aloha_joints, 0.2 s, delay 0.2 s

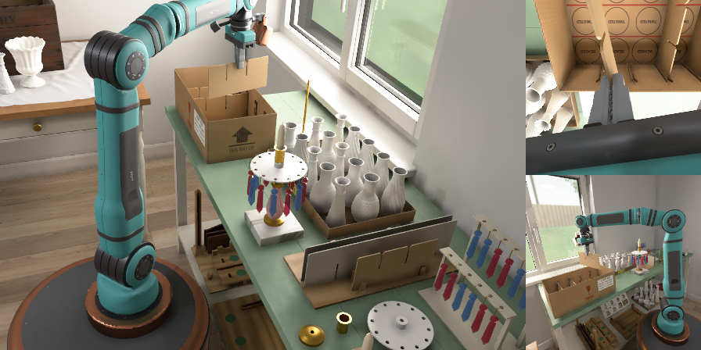R joints -28 -1 91 0 89 26, 582 275 290, 1 -1 -100, -4 100 -1, 2. Base. Camera -269 -1169 962, 47 69 -55, 85 -53 6
[-0.490, -0.014, 1.593, -0.009, 1.557, 0.446, 0.02, 0.000, 0.000, 0.000]

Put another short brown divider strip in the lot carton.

[-0.579, 0.013, 1.595, 0.003, 1.532, 0.518, 0.00, 0.000, 0.000, 0.000]
